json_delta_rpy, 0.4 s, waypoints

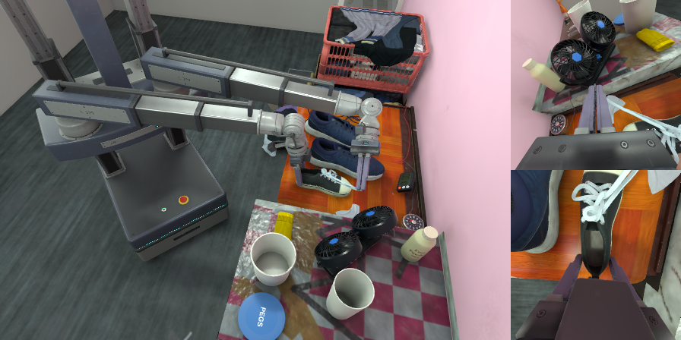R 569 413 32, 15 14 -98, 69 -72 0, 51. L 754 482 147, 64 -59 -50, -76 -57 -32, 2. Camera 1034 -57 912, -52 31 -80, 53 85 -1

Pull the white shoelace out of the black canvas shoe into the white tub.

{"right": {"position": {"x": -0.1, "y": -0.2, "z": 0.5}, "grip": 0.52}, "left": {"position": {"x": 26.9, "y": 14.9, "z": 9.2}, "rotation": {"roll": 2.4, "pitch": -5.7, "yaw": 0.8}, "grip": 0.05}}
